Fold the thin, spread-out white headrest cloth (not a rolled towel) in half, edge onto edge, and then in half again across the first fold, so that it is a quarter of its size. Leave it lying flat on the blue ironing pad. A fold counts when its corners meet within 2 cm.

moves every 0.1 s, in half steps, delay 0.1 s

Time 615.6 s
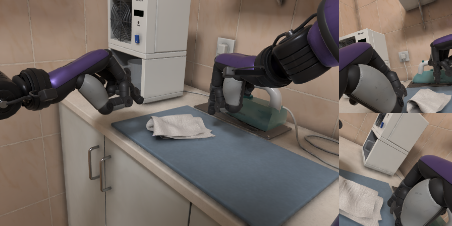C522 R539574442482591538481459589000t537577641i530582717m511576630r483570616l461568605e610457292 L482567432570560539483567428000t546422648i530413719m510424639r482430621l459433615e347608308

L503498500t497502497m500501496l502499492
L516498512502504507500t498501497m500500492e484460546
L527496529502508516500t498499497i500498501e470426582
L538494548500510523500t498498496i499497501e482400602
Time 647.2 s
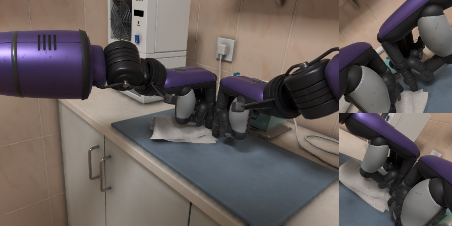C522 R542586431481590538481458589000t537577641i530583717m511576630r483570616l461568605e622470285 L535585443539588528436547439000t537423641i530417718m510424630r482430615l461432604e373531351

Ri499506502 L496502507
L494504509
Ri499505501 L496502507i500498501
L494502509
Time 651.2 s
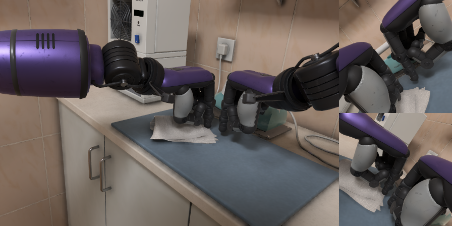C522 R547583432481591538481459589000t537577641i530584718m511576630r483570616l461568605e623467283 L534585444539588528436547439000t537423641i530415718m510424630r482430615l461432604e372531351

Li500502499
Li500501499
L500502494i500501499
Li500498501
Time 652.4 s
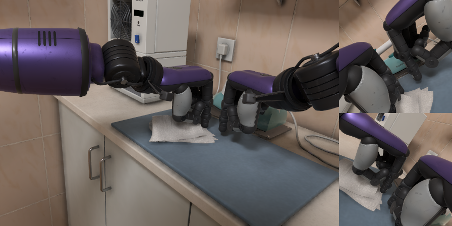C522 R547583432481591538481459589000t537577641i530584718m511576630r483570616l461568605e623467283 L533585447539588527436547439000t537423641i532425714m510424630r482430615l461432604e373529351

L493504507i501504498
L493502507i501504498
L492504509i501505497
L494504506i500500499
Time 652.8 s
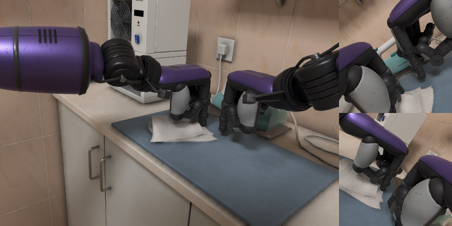C522 R547583432481591538481459589000t537577641i530584718m511576630r483570616l461568605e623467283 L532585449539588527436547439000t537425641i532424715m510424630r482430615l461432604e373528352

Lt500497499i499498500
Li499497500
Li499497501
Li499496501
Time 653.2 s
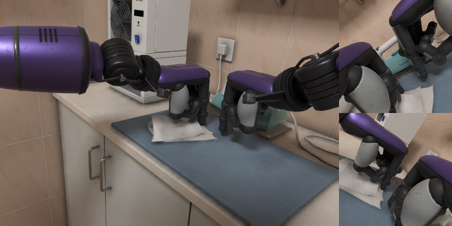C522 R547583432481591538481459589000t537577641i530584718m511576630r483570616l461568605e623467283 L532585450539588527436547439000t537425641i531423716m510424630r482430615l461432604e373528352

Li499496501
Li499500500
L498506493i500499500
hold
Li499497501
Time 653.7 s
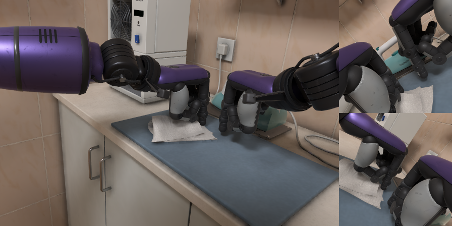C522 R547583432481591538481459589000t537577641i530584718m511576630r483570616l461568605e623467283 L532585450539588527436547439000t537424641i531422716m510424630r482430615l461432604e373528352

L500508494
hold
Li499495501
Li499494502
hold
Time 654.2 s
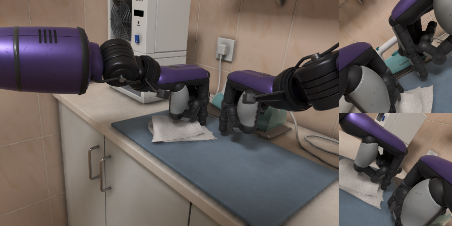C522 R547583432481591538481459589000t537577641i530584718m511576630r483570616l461568605e623467283 L532585450539588527436547439000t537424641i531421716m510424630r482430615l461432604e373528352

hold
R497498503 Li498493502
R493500507 Li498492502
R489502511
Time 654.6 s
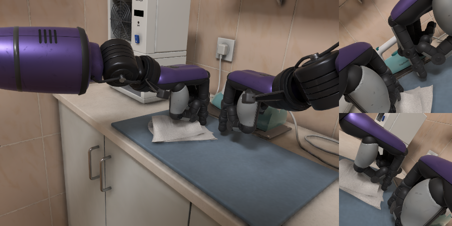C522 R546583432481591538481459589000t537577641i530584718m511576630r483570616l461568605e623468283 L532586450539588528436547439000t537423640i530419717m510424630r482430615l461432604e373528352

R486504514 Li498492502
R485504513500500500500 Li498491503
R486504509
R487504504 L500508494
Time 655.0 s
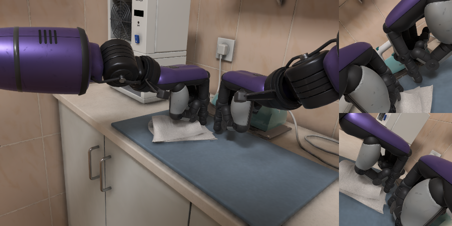C522 R543584435481591537481460589000t537577641i530584718m511576630r483570616l461568605e620468287 L532586450539588528436547439000t537423640i530416718m510424630r482430615l461432604e373528352

R486504500 L500506494
R489502497 Li499497501
R491500497 Li499498500
Li499499500
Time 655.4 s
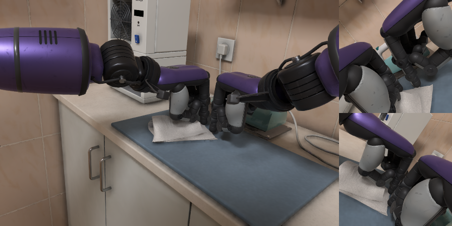C522 R541585436481591537481459589000t537577641i530584718m511576630r483570616l461568605e618468289 L532586450539588528436547439000t537423640i529412719m510424630r482430615l461432604e373529352

Li499499500
R500498497 L498506493i498494502
Li499496501
hold
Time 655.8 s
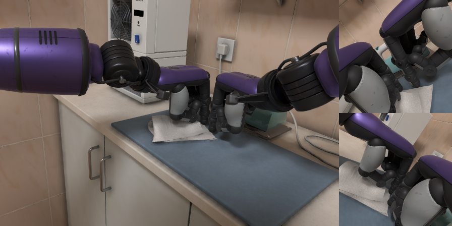C522 R540585436481591538481459589000t537577641i530584718m511576630r483570616l461568605e619469289 L532586450539588528436547439000t537423640i529409720m510424630r482430615l461432604e373529352

R500500497 Li499500500
R500502497 Li500503499
R499504499 Li500505499
R500506500 L500506494
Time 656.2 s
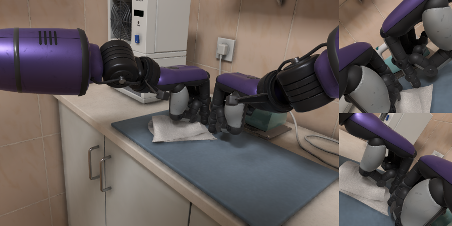C522 R540586436481591538481459589000t537577641i530584718m511576630r483570616l461568605e619469289 L532586450539588528436547439000t537423640i529409720m510424630r482430615l461432604e373529352

R500506497 Li501506498
Ri499501500 Li501506498
Li501507498
R500504497 Li501508497
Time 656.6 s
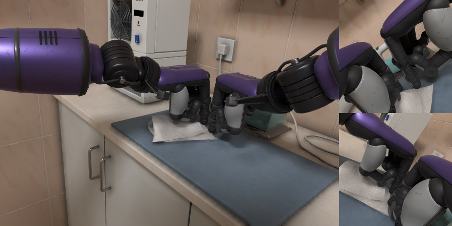C522 R540586436481591538481459589000t537577641i530584718m511576630r483570616l461568605e619470289 L532586450539588528436547439000t537423640i529411719m510424630r482430615l461432604e373529351

L500508492i501509497
Ri500499500 Li502511496
Li501507497
L498508490i502511496
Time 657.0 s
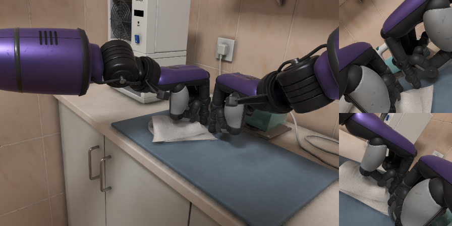C522 R540586436481591538481459589000t537577641i530584718m511576630r483570616l461568605e619470289 L532586450539588528437548439000t537423640i530416718m510424630r482430615l461432604e373529351

Li502511496
Li502513495
R503504494i500501500 Li502510495
R506504491 Li502509496
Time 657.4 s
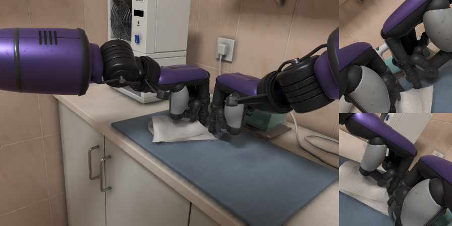C522 R540586436481591538481459589000t537577641i530583718m511576630r483570616l461568605e619470289 L532586450539588528437548439000t537423640i531421716m510424630r482430615l461432604e373529351

R507504490 Li501509496
R508502489 L500508492i501507497
R507502487i499503501 L498508493i501507497
R507504487i499504501 Li501507497
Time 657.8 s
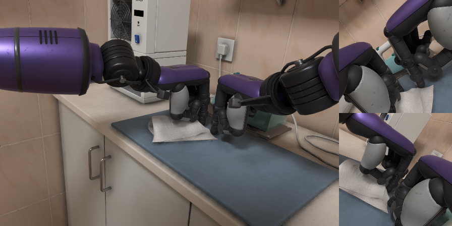C522 R541586434481591538481459589000t537576641i531581717m511576630r483570616l461568605e620470288 L532586450539588528436547439000t537423640i532424715m510424630r482430615l461432604e373529351

R507502490
R508502491i499503501 Li501507497
Ri499505501
Ri499504501
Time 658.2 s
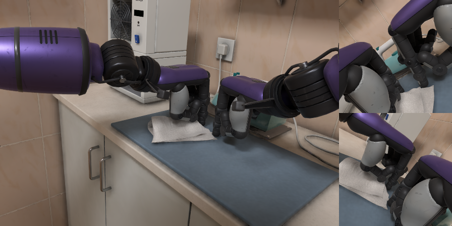C522 R543587432481591538481459589000t537577641i530584718m511576630r483570616l461568605e622471286 L532586450539588528436547439000t537423640i532426714m510424630r482430615l461432604e373528351

R501500499499500499500
Ri499505501
Li501505498
R501498499 L500506492i501504498
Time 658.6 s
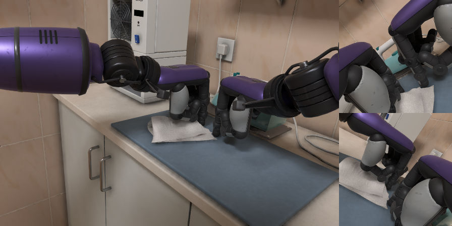C522 R543587432481591537481459589000t537577641i530583718m511576630r483570616l461568605e622470286 L532586450539588528436547439000t537423640i532426714m510424630r482430615l461432604e373528351

R501492499i498506502 L500500492
R501486499 L501490493i500503498
R503478500i499505502 L501480499
R504476501i500498499 L500472506i499495503
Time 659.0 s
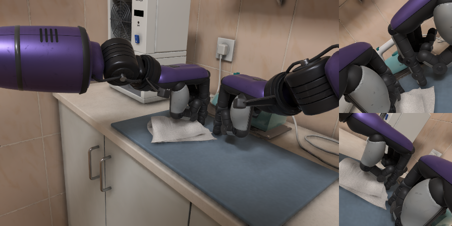C522 R543585432481591537481459589000t537577641i529588719m511576630r483570616l461568605e621469286 L532585451539588527436547439000t537423640i533430712m510424630r482430615l461432604e374528352

R507478504i501496499 L494472509i498489505
R509482506 L489476511i498490504
R507486504 L485480510
R507488504 L483482509
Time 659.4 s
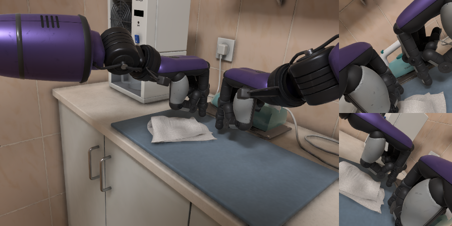C522 R545581434481591537481459589000t537577641i530585718m511576630r483570616l461568605e621466285 L531579454538588527436547439000t537423640i531420717m510424630r482430615l461432604e375523352

R507490504 L486488506i499497501
R506494503 L490492504
R503496500 L493496499
hold
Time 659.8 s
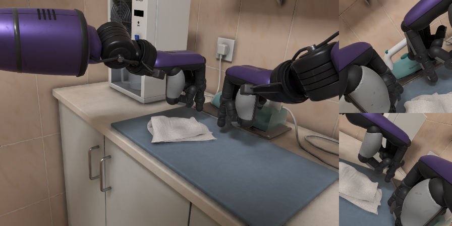C522 R546580435481591537480460589000t537577641i530584718m511576630r483570616l461568605e620465285 L528577457539588527436547439000t537423640i530417718m510424630r482430615l461432604e373521352

L498498493500500500500i500499500
hold
hold
hold
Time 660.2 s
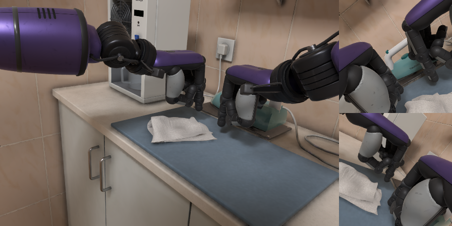C522 R546580435481591537481459589000t537577641i530584718m511576630r483570616l461568605e620465285 L528577457539588527436547439000t537423640i531419717m510424630r482430615l461432604e373520352

hold
hold
hold
L498498493
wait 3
R496498493 L498504487
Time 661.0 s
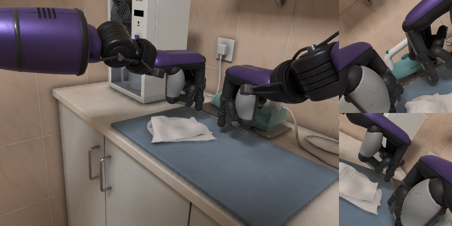C522 R546580435481591537481459589000t537577641i530584718m511576630r483570616l461568605e620465285 L528576457539588527436547439000t537423640i531419717m510424630r482430615l461432604e374520352

R493498487 L500508480
R488500483 L501512476
R486500480 L502514475
R483502480 L502518477
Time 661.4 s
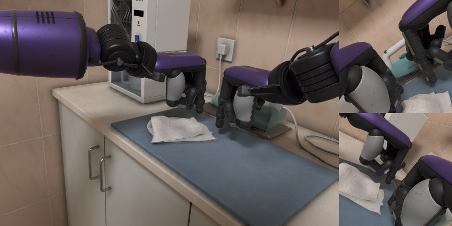C522 R544580432481591537481459589000t537577641i530584718m511576630r483570616l461568605e621465284 L529578455539588528436547439000t537423640i531419717m510424630r482430615l461432604e372522353

R481506479501500501500 L501520479
R483508480 L500518483
R484510482 L500516486
R484508488 L501512487
